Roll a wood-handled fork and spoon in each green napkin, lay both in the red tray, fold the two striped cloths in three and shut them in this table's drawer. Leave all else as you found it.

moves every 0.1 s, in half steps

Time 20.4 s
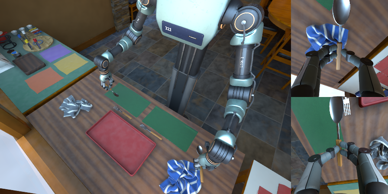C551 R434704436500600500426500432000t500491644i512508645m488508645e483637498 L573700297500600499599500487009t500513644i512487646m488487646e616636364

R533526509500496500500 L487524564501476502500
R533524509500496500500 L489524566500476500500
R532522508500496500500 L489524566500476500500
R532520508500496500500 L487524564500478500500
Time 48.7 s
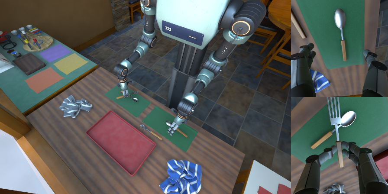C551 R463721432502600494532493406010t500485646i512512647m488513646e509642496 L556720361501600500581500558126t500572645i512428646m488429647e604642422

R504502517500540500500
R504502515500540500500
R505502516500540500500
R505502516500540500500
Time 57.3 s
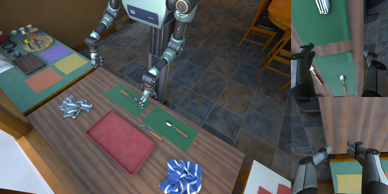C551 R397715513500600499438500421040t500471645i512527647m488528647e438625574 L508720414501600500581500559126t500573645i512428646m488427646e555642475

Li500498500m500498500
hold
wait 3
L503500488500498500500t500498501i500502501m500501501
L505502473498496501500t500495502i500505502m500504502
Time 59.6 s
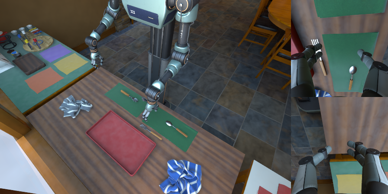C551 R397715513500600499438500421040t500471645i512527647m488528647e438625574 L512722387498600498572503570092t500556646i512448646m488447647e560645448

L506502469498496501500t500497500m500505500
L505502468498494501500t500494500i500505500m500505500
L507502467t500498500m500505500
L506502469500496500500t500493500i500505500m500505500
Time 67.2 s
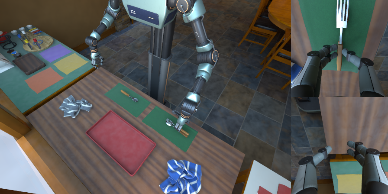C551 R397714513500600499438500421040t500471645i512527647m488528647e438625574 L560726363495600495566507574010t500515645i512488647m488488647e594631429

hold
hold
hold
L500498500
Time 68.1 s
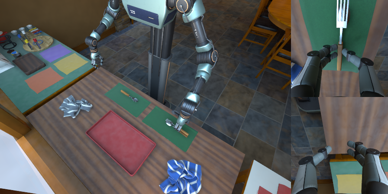C551 R397714513500600499438500421040t500471645i512527647m488528647e438625574 L560726362495600495566507574010t500515645i512488647m488488647e594631429

L501512502498502501500
L500510500
L501508502500502500500
L500508500
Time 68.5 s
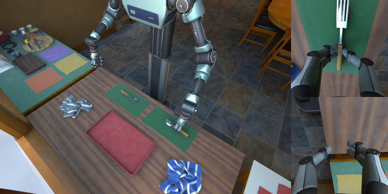C551 R397714513500600499438500421040t500471645i512527647m488528647e438625574 L560729363495600495567507574010t500515645i512488647m488488647e592632429

hold
L500504500t500496499i500504499m500504498
Lt500499500i500501500m500501500
L501500502t500501500i500499500m500499500
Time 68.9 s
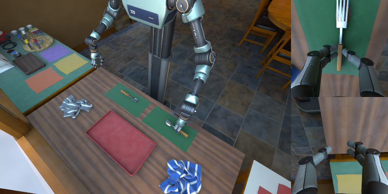C551 R397714513500600499438500421040t500471645i512527647m488528647e438625574 L560730362495600495567507573011t500516646i512488647m488488647e591633428

Lt500502500i500498500m500498500
Lt500503500i500496500m500496500
Lt500504500i500495500m500495500
Lt500505500i500493500m500492500
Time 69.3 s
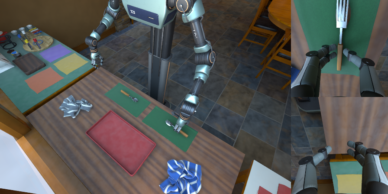C551 R397714513500600499438500421040t500471645i512527647m488528647e438625574 L560730362495600495567507573016t500518646i512485647m488485647e591633428

hold
hold
Lm500499500
hold
hold
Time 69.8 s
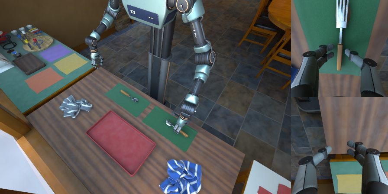C551 R397714513500600499438500421040t500471645i512527647m488528647e438625574 L560730362495600495567507573027t500522646i512479647m488479647e591633428

R522500485 L501478502i500499499m500499499
R543504471 L500460503t500502499i500498499m500498499
R553504464 L502458503m500498500
R551504465t500501500 L502468506
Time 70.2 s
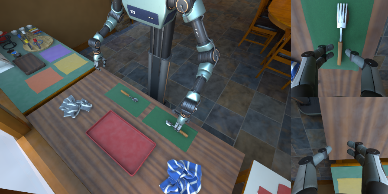C551 R405715507500600499438500421040t500471645i512527647m488528647e445630571 L560723363495600495568507573029t500524645i512478646m488477646e596630429

R547502466497500500500 L501482507501500502500
R542504467496500498500i500499500m500499500 L496494511502498503500
R540506471495500497500 L491498512502498506500t500497499i500502499m500503499
R539506472495500497500 L487498516t500501500i500499500m500501500
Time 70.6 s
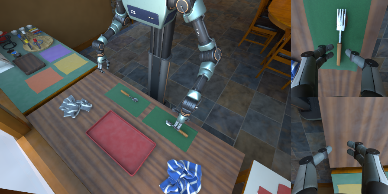C551 R414717500501600497438498421038t500472645i512527647m488527647e455635565 L559722365492600496567508574028t500523645i512478646m488478646e598629429

R540506471495500497500t500501500m500499500 L486498521502500503500t500498500i500502500m500503499
R539506472496500498500i500499500 L483500526504500505500t500500501i500500501m500499500
R539506472494500499500t500504499i500496499m500497499 L478498530504498505500t500498500i500501500m500502500
R539504472493500498500t500502500i500498500m500498500 L473498534504498505500t500500501m500499500
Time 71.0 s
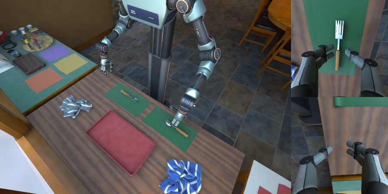C551 R422718494503600493438496421034t500474645i512525647m488526646e464637560 L555722370490599498566508575027t500523645i512478646m488479646e598629432

R537506473495500497500t500503499i500497499m500497499 L471500538
R537506473495500497500t500501500i500499500m500499500 L467500542501500504500t500499500m500500501
R537506473495500497500t500502500i500498500m500498500 L463500547502498506500t500499500
R536506474495500497500t500500501i500500501 L460498549t500500499i500500501
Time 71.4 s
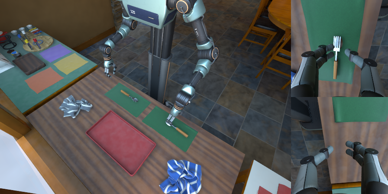C551 R430719488505599490438495422031t500476645i512523646m488524646e472639555 L547722379487599499565509576027t500522646i512479646m488479647e597631437

R534506476495500497500t500502500i500498500 L460500552502498503500
R533506477493500498500t500499500i500499500m500501500 L454500554504500505500m500500499
R531506478t500501500m500499500 L450500560504500505500t500500501
R531506478496500498500m500501500 L448500564502500506500
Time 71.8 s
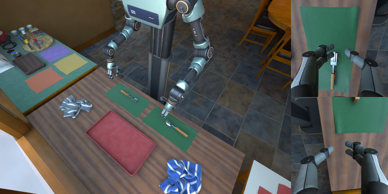C551 R437721483506599486438493422030t500476645i512522647m488523646e479639551 L538722390484599501564509576027t500523645i512478647m488479646e594635445

R530506476495500497500t500504499i500497499m500497499 L445502569501498504500
R528508478495500497500t500501500i500499500m500498500 L440502570502498503500i500502499
R526508482495498497500t500502500i500498500 L436502574504498505500t500499500i500501500m500501501
R526506482493498498500t500500501m500499501 L435502576
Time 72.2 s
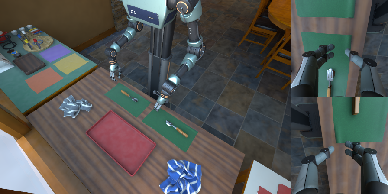C551 R442722478509598483439492422026t500478645i512521646m488521646e484639547 L525723404481598503563510577026t500522646i512479647m488479647e586639459

R525506483493500498500t500502500i500498500m500499500 L434504580502500503500m500501500
R525508483495500497500t500501500i500499500m500499500 L430504583504500505500
R522508483495500497500m500499500 L426504587502498506500
R519506485495500497500 L429504584501498504500
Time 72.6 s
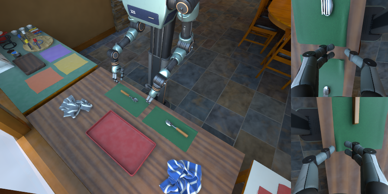C551 R447724474511597479438490422024t500479645i512520646m488521646e488639544 L511724422478597504562511578025t500522646i512479647m488480646e572640476

R511504491 L455502556
L482500522501500502500
R502498499
hold
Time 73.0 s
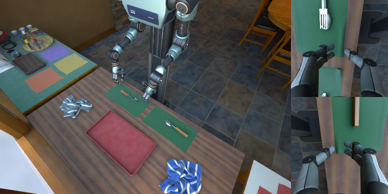C551 R448724473511597478438490422024t500479645i512520646m488520646e488639543 L507724426477597504562511578025t500522646i512479647m488480646e565639483

hold
hold
R500510503m500499500 L501508502t500499499i500501499m500501500
R500518503m500499500 L502516503t500498499m500501500
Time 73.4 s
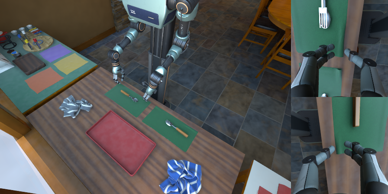C551 R448726473511597478438490422024t500479645i512520646m488520646e488639543 L507726426477597504562511578024t500521645i512480647m488480646e565639482

R500522503t500504499i500497499m500497499 L502520503t500495498i500504499m500503499
R501520502t500502500i500498500m500498500 L501520502t500498500i500502500m500501500
R501516502t500502500 L501518502t500498500m500502500
R501514502t500499501i500501501m500501501 L501514502t500497499i500502499m500503499
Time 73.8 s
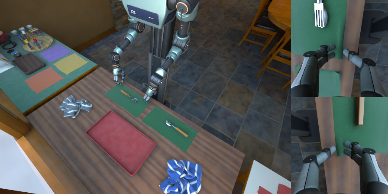C551 R448730474512597478438490422019t500481645i512518646m488518646e487639543 L507730427477597505562511578019t500518645i512482646m488482646e565639481

R501512502i500500501m500500501 L501512502t500499500i500501500m500501500
R500512500 L500510500t500501501i500500501m500499501
R500510500i500499500m500499500 L500510500i500499501
R500510500 L500508500t500502501
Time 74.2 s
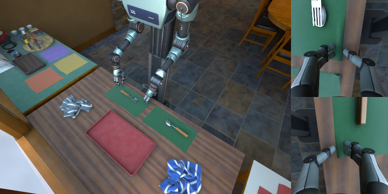C551 R449732474511597478438490422021t500480646i512518647m488518647e486640542 L507732427477597505562511578020t500519645i512482647m488482647e565640480

R501506502 L500508500
R501504502 L501506502
hold
R500504500
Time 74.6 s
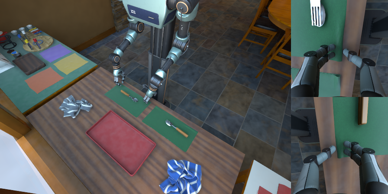C551 R449733474512597478438490422019t500482645i512518647m488518647e485640542 L507733427477597505562511578019t500518645i512482647m488481647e565640479

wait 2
Rt500500501i500499500m500499500 Lt500500501i500501500m500502500
hold
Rt500501500i500498499m500498499 Lt500499500i500502500m500503499
Rt500506498i500494498m500494498 Lt500494498i500505498m500506498
Rt500510496i500491497m500491497 Lt500490496i500508497m500508497
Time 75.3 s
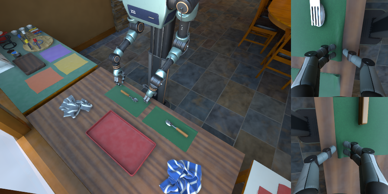C551 R449733474512597478438490422016t500483645i512516646m488516646e485640542 L508733427477597505562511578015t500516645i512484646m488485646e565640479

Rt500514494i500489496m500489496 Lt500486494i500511496m500511496
Rt500511496i500491497m500490497 Li500509497
Rt500506498m500494498 Lt500495499i500505499m500505499
Ri500497500m500497500 Lt500509505i500494503m500494503
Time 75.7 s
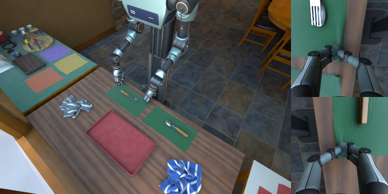C551 R449733474512597478438490422000t500496640i512506643m488506643e485640542 L507733427477597505562511578000t500504640i512494643m488494643e565640479

Rt500500501i500499501 Lt500506504i500496503m500496503
Lt500500501i500500501m500501501
R500500500t500500501m500499500 Lt500503502i500498501m500498501
Rt500502500i500497500m500498500 L500500500t500502501i500499500m500499500
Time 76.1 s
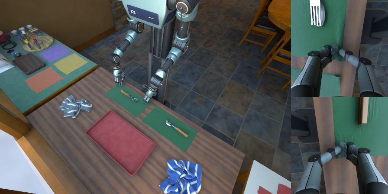C551 R449733474511597478438490422000t500495642i512505644m488505644e485640542 L507733427477597504562511578002t500509644i512490646m488491646e565640479

Ri500498500 Lt500503502i500499501m500498501
Rt500503499i500497499m500497500 Lt500498501i500502501m500502501
Rt500507497i500493497m500494498 Li500503501
Rt500508497m500493498 Lt500497501i500504501m500504501
Ri500493497m500493497 Lt500496500i500505500m500505500
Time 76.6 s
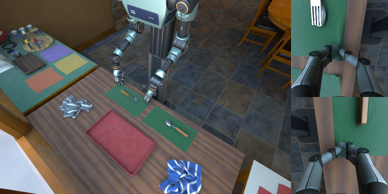C551 R449733474511597478438489422000t500497642i512504644m488504644e485640542 L507733427477597504562511578000t500508645i512492647m488492647e565640479

Rt500508496 Lt500495500i500506500m500505500
Rt500508496i500493497m500493497 Lt500495500i500506500m500506500
L502504503502500499500t500495500i500505500m500506500
Lt500498499i500503499m500502499
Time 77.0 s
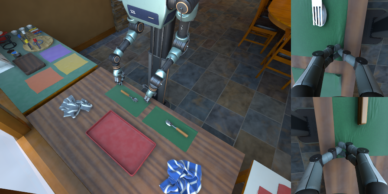C551 R449733474511597478438489422000t500498642i512504644m488503644e485640542 L507733426477597504562512578000t500505646i512496648m488494648e565640479

Rm500493498 L504504505t500491496i500508496m500508497
Lt500485492i500513493m500513494
Lt500482490i500516492m500515493
Ri500492497
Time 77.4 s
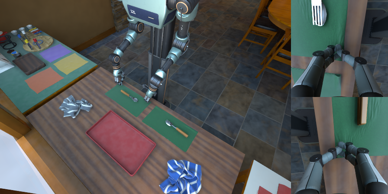C551 R448733474511597478438489422000t500498642i512504644m488502644e485640542 L507733426477597504562511578000t500501645i512498647m488497646e565640479

Rt500508496
Lt500485492
Rm500493497
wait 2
R501494502 L501496502
R501486502 L501488502
R500484500 L500484500t500487493i500512494m500511495
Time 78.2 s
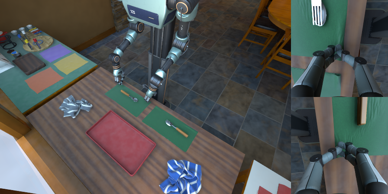C551 R449732474511597478438490422000t500498642i512503645m488502644e486640542 L507732427477597505562511578000t500501645i512498647m488497646e565640480

R499488498 L500488500t500490495i500510495m500509496
R499494498502500496500t500504498i500496498m500497498 L500494500504500499500t500494497i500506497m500505498
R498498497505500493500t500496502i500503501m500505501 L499498498508500497500t500500499i500501499m500501499
R496498498507500492500t500489503i500509501m500511502 L498498497510500497500t500512500i500490499m500491500
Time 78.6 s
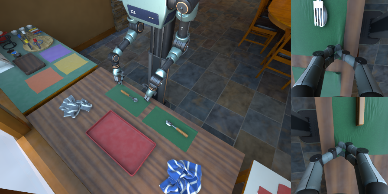C551 R448730474513597479438491422000t500497642i512504645m488502644e485640542 L507730427478597506562509578000t500502645i512497647m488497647e565640479

R498498497505500491500t500490503i500508501m500509502 L496498495510500497500t500505500i500497499m500497500
R498500497505500491500t500488502i500510501m500511501 L496498495510500497500t500511500i500489500m500490500
R498500497505500493500t500493501m500507501 L498500497509500495500t500508500i500491500m500492500
R498498497503500495500
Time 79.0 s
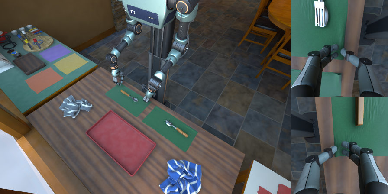C551 R448730473519597483438499422013t500484645i512514646m488514646e481642540 L507730426481597514562501578008t500513645i512488646m488488646e563642475

R500498500 Li500496500
hold
hold
R500504500 L500502500503502500500
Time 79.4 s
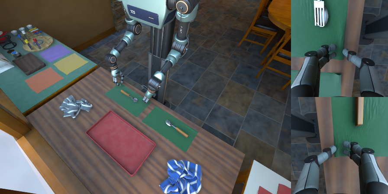C551 R448730473521597484438500422016t500483645i512516646m488516647e481642539 L507730426481597515562500578015t500517645i512484646m488484646e563642474

R500508500502500499500 L499506498504502499500
R499508498503502498500 L499508498505500496500
R500506500505502496500 L500508500505500496500
R500506500 L500506500505500496500
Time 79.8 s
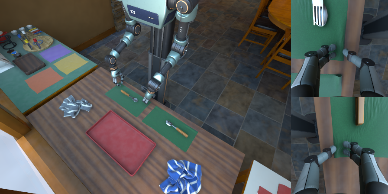C551 R448732472522597485437502422016t500483645i512516646m488516647e479642538 L506732426483597518563497578015t500517645i512484646m488484647e562643472

R501504502503500498500 L500504500
L501502502502500499500
L502500503
R504502505 L504500505m500498501
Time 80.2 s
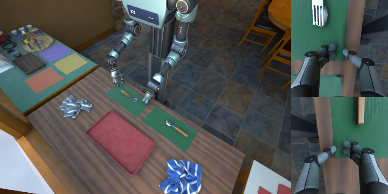C551 R447732472523596487437504422016t500483645i512516646m488515646e478643537 L506732425484597519563495578015t500517645i512484646m488485646e561643470

R506502508 L505500506
R507502509 L506500508
R509502511 L509502511
R510502513 L510502513
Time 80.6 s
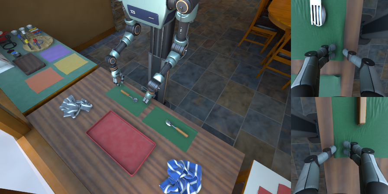C551 R448732473523596487437504422016t500483645i512516646m488516646e479642538 L507732426484597519563495578016t500517645i512484646m488484646e562643472

R511502514 L510502513
R512502516 L511502514
R514502514 L512502516
R515502516 L514502517
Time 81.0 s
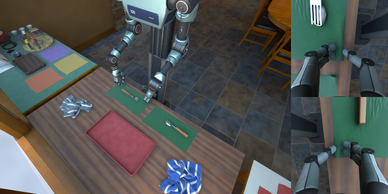C551 R450732476523596487437504422016t500483645i512516646m488516646e481642540 L509732429484597519563495578016t500517645i512484646m488483647e563642474

R515502519 L514502517
R516502520 L515502519
R516502520m500501501 L515502519
R518502519 L516502520
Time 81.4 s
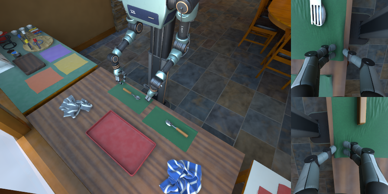C551 R453732479523596487437504422016t500483645i512516646m488516646e483640543 L512732432484597519563495578016t500517645i512484646m488483647e565641476

R519502521 L517502522m500500501
R520502522m500500501 L519502524
R519504524 L517502522
R512504516 L511502517m500501500
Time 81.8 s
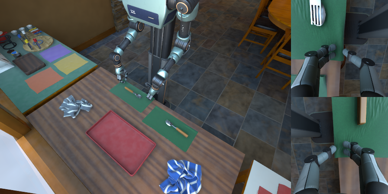C551 R456732483523597487437504422016t500483645i512516646m488517647e486639546 L515732436484597519563495578016t500517645i512484646m488483647e568639480

L505502509
hold
hold
hold
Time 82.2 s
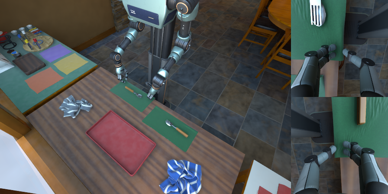C551 R456732483522597487437504422016t500483645i512516646m488516647e487638546 L515732437484597519563495578016t500517645i512484646m488484647e568639481

R506504508 L504502505
R509504511 L506502508
R510504510 L507502509
R508504507t500498500i500502500m500503500 L506500508t500503501i500497501m500497501
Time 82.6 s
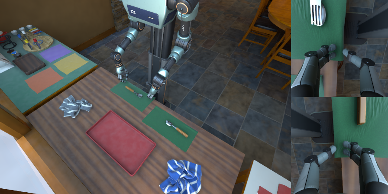C551 R457732484522597487437504422016t500483645i512516646m488516647e487638547 L516732437484597519563495578016t500517645i512484646m488484646e569638481

R507502505 L504498505
R504498505t500496500i500504500m500505500 L502496503t500504500i500495500m500494500
R502492503m500505501 L501490502t500503500
R501486502t500496500i500504500m500506501 L500486500t500503500m500495500
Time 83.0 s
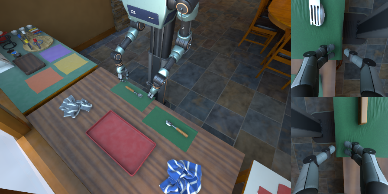C551 R458732485523597487437504422022t500480645i512519646m488519647e488638547 L517732438484597520563495578022t500520646i512481647m488481647e569638482

R502482499t500496500i500504500m500504500 L498482501t500503500i500497500
R503480500m500502499 L498480501t500503500
R500486500m500500499 L500486500
hold
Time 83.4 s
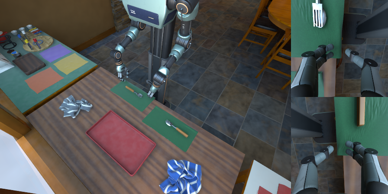C551 R458728485523596487437505422030t500476645i512523646m488523646e489637548 L517728438484597520563494578030t500524646i512478647m488477647e570637483

hold
hold
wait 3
R499500498 L499498498 B499500500
R496500495 L496498495 B497500500
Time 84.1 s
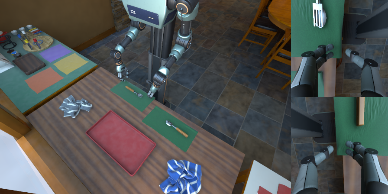C551 R458728485523596487437505422030t500476645i512523647m488523646e489637548 L517728438484597520563494578030t500524646i512477647m488477647e570637483

R495498494 L494500492 B496500500
R494498492 L494500492 B494500500
R493498491 L494500492 B493500500
R491500489 L491498489 B491500500
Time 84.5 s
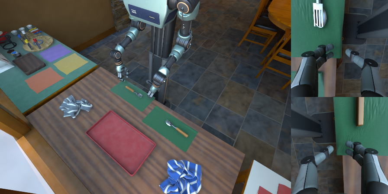C551 R458728485523596487437505422030t500476645i512523647m488523646e489638548 L517728438484597520563494578030t500524646i512477647m488477647e570638483

R490500487 L489498489 B491500500
R488500484 L486498486 B489500500
R485498484 L485500484 B488501500
R485498484 L485500481 B487501500
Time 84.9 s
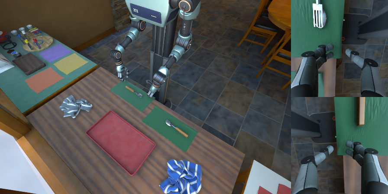C551 R458728485523596487437505422030t500476645i512523647m488523646e490639549 L516728438484597520563494578030t500524646i512477647m488477647e571640484

R484498480 L485500481 B487500500
R485500478 L484498480 B486500501
R481500479 L481498476 B485500501
R480500478 L481498476 B483501500
